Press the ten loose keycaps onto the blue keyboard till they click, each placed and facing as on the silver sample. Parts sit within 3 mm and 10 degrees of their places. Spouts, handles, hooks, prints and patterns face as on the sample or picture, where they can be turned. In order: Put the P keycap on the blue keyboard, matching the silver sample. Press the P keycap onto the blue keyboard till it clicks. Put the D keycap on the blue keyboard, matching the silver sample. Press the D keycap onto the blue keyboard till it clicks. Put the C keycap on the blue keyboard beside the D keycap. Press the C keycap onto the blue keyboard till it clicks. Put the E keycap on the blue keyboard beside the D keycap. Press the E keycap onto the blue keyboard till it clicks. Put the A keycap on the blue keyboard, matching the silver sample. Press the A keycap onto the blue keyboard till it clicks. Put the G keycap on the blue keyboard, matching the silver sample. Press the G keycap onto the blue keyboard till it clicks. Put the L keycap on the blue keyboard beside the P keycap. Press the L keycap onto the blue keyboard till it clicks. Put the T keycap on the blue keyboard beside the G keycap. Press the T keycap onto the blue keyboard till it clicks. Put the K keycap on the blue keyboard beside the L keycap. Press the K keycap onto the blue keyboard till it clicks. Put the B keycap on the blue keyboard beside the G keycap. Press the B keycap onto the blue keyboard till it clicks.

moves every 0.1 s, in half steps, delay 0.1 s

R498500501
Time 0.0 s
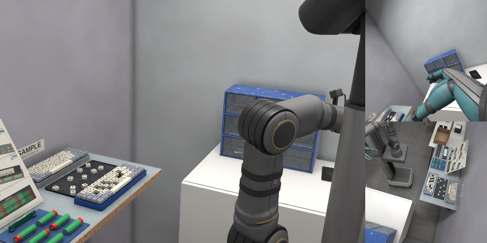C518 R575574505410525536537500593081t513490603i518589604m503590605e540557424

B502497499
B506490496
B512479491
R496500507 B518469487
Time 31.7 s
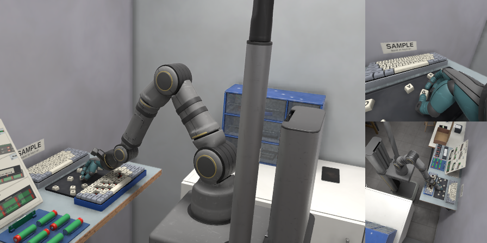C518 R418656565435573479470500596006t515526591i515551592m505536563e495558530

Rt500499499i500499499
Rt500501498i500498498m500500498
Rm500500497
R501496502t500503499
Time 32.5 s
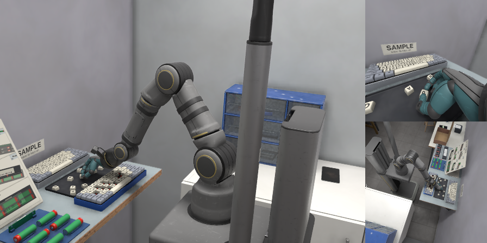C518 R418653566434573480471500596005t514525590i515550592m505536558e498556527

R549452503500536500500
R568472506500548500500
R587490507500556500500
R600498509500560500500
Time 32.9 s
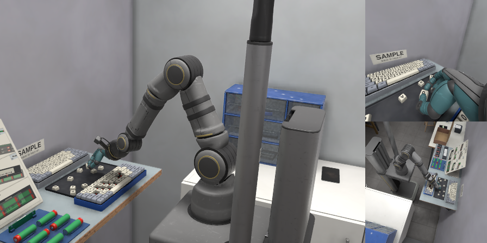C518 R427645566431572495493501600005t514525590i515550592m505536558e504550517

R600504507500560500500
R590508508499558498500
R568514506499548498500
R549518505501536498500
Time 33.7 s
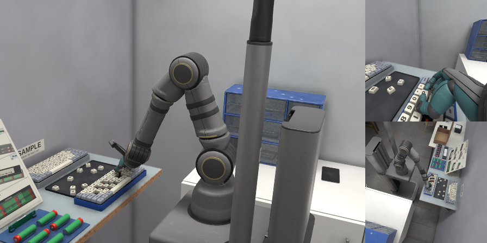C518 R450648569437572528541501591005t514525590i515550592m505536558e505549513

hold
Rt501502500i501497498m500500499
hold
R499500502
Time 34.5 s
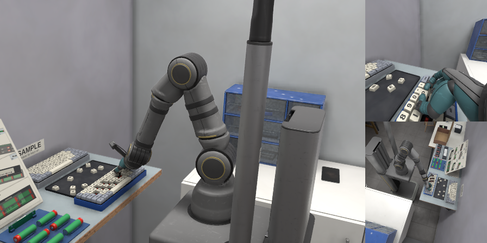C518 R449649569436573526538500593005t515525591i516549592m505536557e504549513

R498508501
R498508501
hold
hold
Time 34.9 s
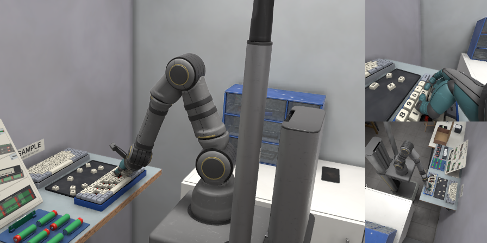C518 R449651569436573526538500593005t515525591i516549592m505536557e503550514

hold
R501504502
hold
R501504502
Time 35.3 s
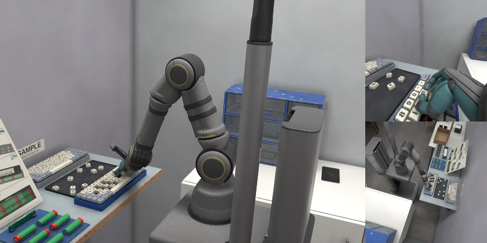C518 R449651569436572526538500593006t516525591i516549591m505536557e503550514

hold
R498504501
hold
hold
R498500501t499502499i500498499
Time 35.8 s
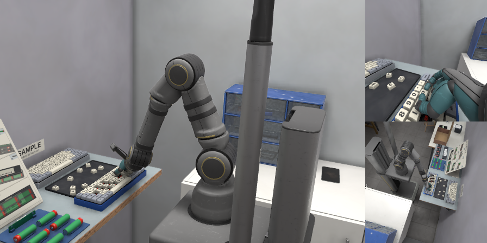C518 R449651569436572526538500593006t516525591i516549591m505536557e503550514

R498498501t500501500i500499500
Rt500499500i500501500
R501498502t500498500
Ri500504500m500500501
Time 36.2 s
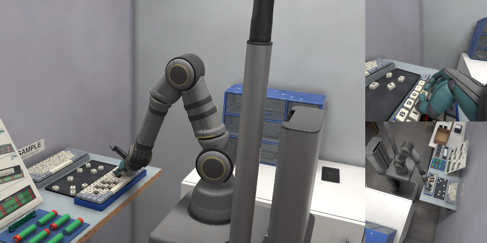C518 R449651569436573526538500593007t516524591i516550591m505536557e503550514

Rt499501500i499504500m500500503
R499498502497500497500m500500504
R499494502496498493500t499503499i500497500m500500504
R499492502491498484500t499505499i500495500
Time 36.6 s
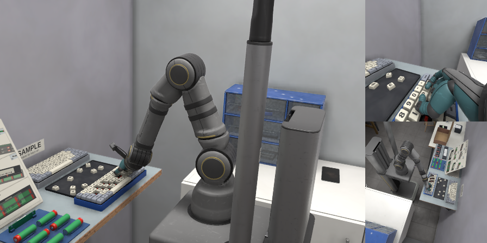C518 R449650569437574525538501593007t515525591i515553592m505536561e504549513

R499492502487500477500
R497494503485500475500t500503500i501495500
R496496501485500477500i500495500
R498500501491498484500t500502500i500495500
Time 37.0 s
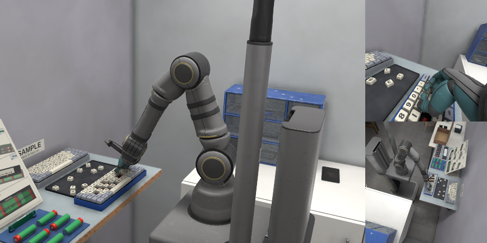C518 R449650569449584518538503593000t514529590i516547592m505536562e506548513

R498502501495498491500t500503500i500496500
R501506502t500504500
R499506502t500504500
R501508502t500504500
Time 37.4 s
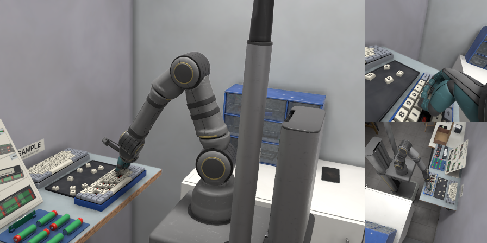C518 R449650569452586516537504593000t514533591i516543592m505536562e506548513

R500510500t500504500i500499499
R500510500t501501499i501497498m500500499
R498514501t500501499m500500498
Rm500500497
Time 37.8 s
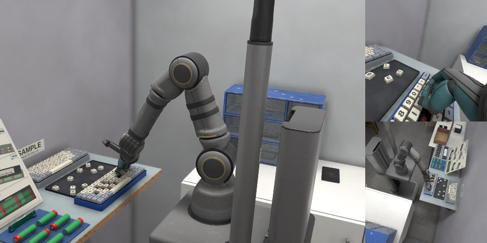C518 R450651569452586516537504593000t515534590i516543591m505536561e505549513

R498510501i500497499
Rm500500498
hold
Rm500501498
hold
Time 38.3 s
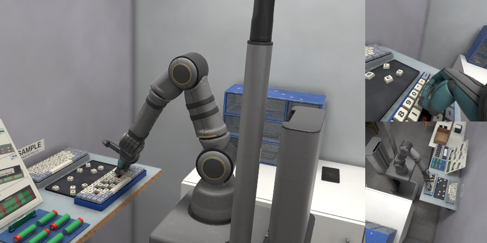C518 R450651569452586516537504593000t515533589i516543591m505537558e505549513

R498500501
R499490498t500501500
R498482499t500499500i500501500m500500501
R498476499t500494500i499508500m500499503
R488480495501502502500t499490500i498513500m500500504
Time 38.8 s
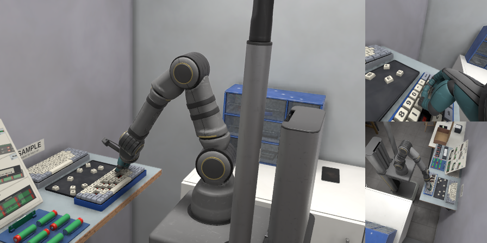C518 R449649569452586516537504593000t515532590i516543591m505537558e507548512

R478486488501504504500m500500504
R458488477504506505500m500500502
R441488467506508507500m500500501
R423490455507508509500
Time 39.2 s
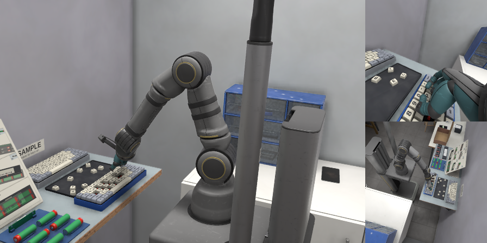C518 R444646566450585518539503592010t514523590i514555591m506537562e505548511

R415496449507508510500
R409498445507508510500
R409500445507508510500
R408502445505508511500
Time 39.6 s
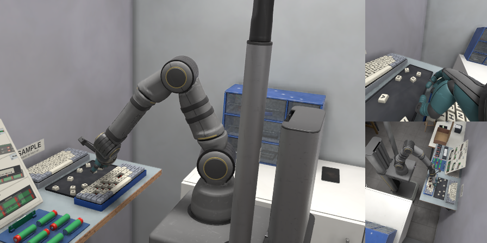C518 R428645557447581525544502590011t514523590i514556591m506537562e495553509

R410504447507508510500
R415510449507508510500
R427518456507508510500
R445528466505506509500
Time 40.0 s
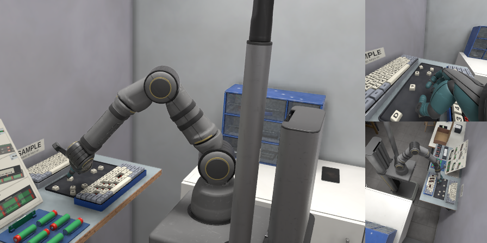C518 R412646547443576532549500587011t514523590i514556591m506537562e484561506

R460532478504504507500
R478524490
hold
hold
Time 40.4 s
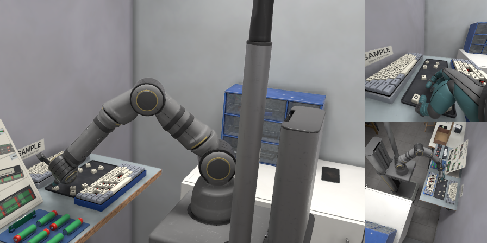C518 R405651543441573535551500586011t514523590i514556591m506537562e478566505

hold
R494504508
R485512513500502500500
R482516516
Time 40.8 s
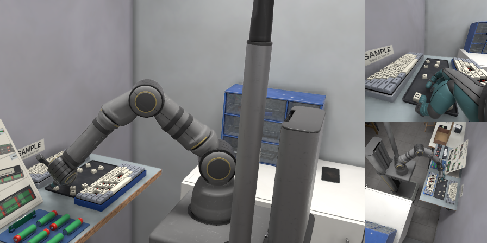C518 R404652544441573535552500586011t514523590i514556591m506537562e477567505

R483518513500502500500
R490514509
R495514505t501502500i501497500
R499508502t501504500i501495500
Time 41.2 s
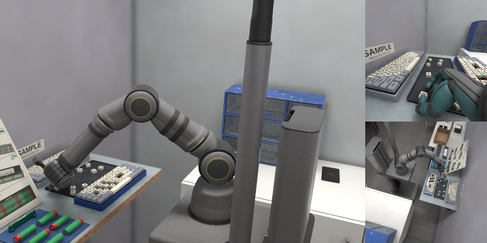C518 R401655545442573536552500585010t514523590i515555591m506537562e475571506

R501506502
Rt500503500i500495500
Ri500495500
Rt500498500i500499500
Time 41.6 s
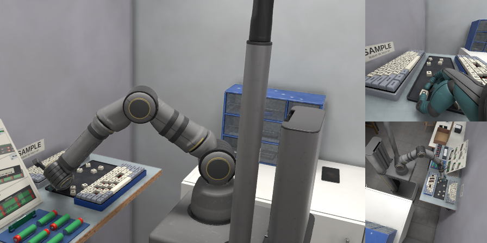C518 R401656546442573536552500585005t515526591i515550592m506537562e475571506

Rt500500499i500499498m500500499
Rm500500497
R501496502t500502499i500498499
R501484502m500500497
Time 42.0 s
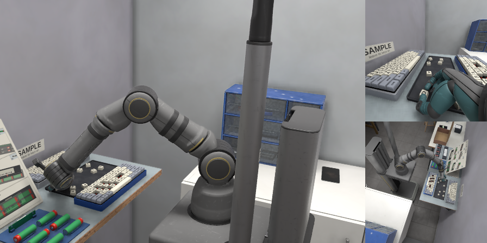C518 R401656546442573536552500585005t515525590i515550591m506537559e475571506

R505466503
R515448500500498500500
R527438499
R548452495500494500500
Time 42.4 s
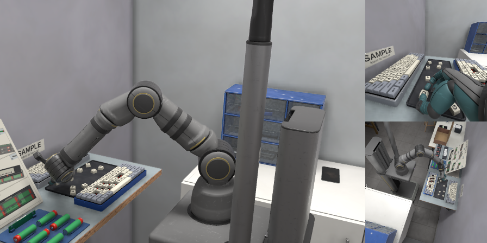C518 R404648545441573535551500586005t515526590i515550591m506537558e479565506

R568472491500494500500
R585488486500492500500
R596496485500492500500
R601500484500492500500
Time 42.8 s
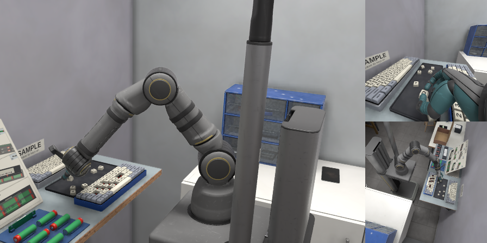C518 R418644543439573532547500588005t515526590i515550591m506537558e490556505

R601502484500492500500
R595504483499492498500
R584508487499492498500
R564512490499494498500
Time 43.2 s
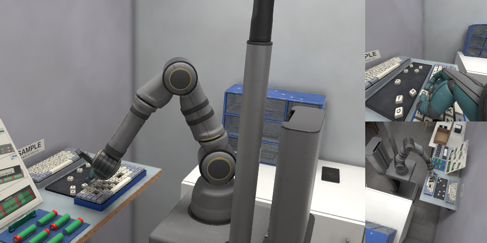C518 R436645539438573529542500591005t515526590i515550591m506537558e501550504

R544516494500496500500
R524516497
R510514499
R501508502
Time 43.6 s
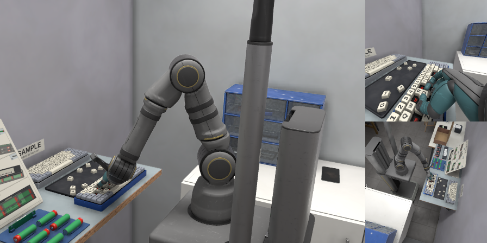C518 R442648538437573527540500592005t515526590i515550591m506537558e503549504

hold
hold
hold
R501502502500492500500
R501506502500486500500
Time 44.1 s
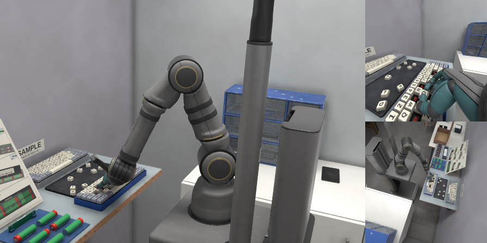C518 R442648538437573527540500592005t515526590i515550591m506537558e503549504

R501508502500488500500
R499510502
R498508501
R500506500
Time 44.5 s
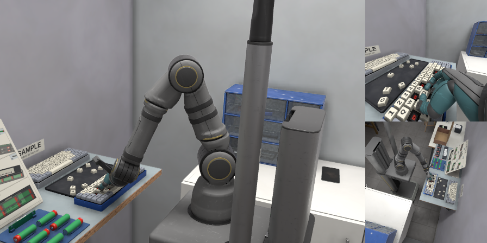C518 R442650538435573523534500594005t515526590i515550591m506537558e502549504

Rt500501500i500499500
R501502502t500499500i500501500
Rt500498500i500502500
Rt500497500i500503500
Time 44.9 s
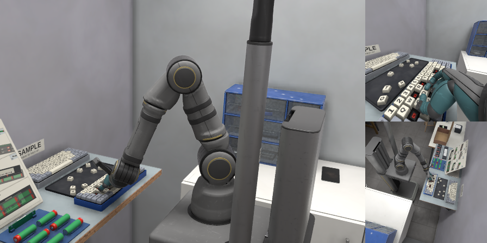C518 R442650538435573524534500594006t515525590i515550591m506537558e502550504

Rt500499500i500503500m500500502
Rt500501500m500500503
R499496502497500497500m500500504
R499494502496500493500t500502500i500497500
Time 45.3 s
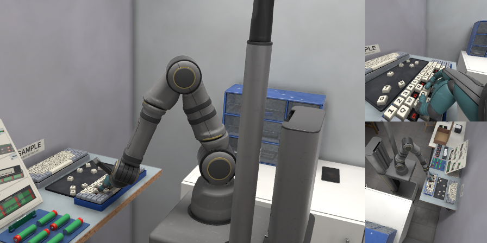C518 R442650538435573523534500594009t515524590i515553591m506537560e502549504

R499492502491500484500t500505500i500495500
R497492503489500476500
R495492504487498475500i500495500
R497496503487498477500i501495500
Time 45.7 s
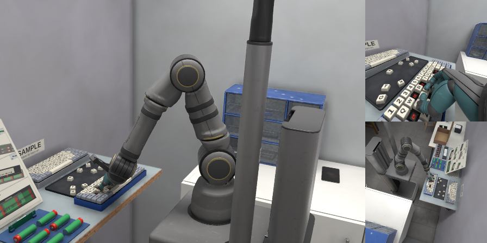C518 R441649538444581519535502594002t515528590i515549592m506537562e505548505

R499500502491500484500t500502500i501495500
R499502502495500491500t500503500i501495499
R499506502t500504500
R499506502t500504500i500498500
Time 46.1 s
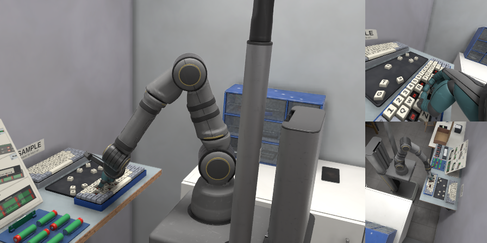C518 R441650538452586515534503594000t515531590i516543591m506537562e505548506

R501508502t500504500
R500508500t500504500
R500510500t500501499i500498499
R501512502t500502499i500497498m500500498
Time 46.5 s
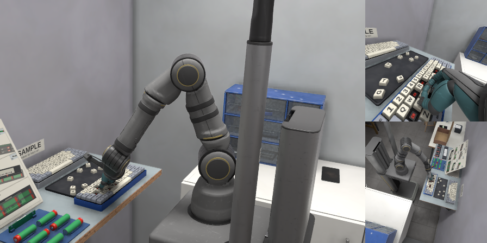C518 R441651538452586515534503594000t515534591i516543592m506537562e504548506

R499512502m500500497
hold
Rm500500497
hold
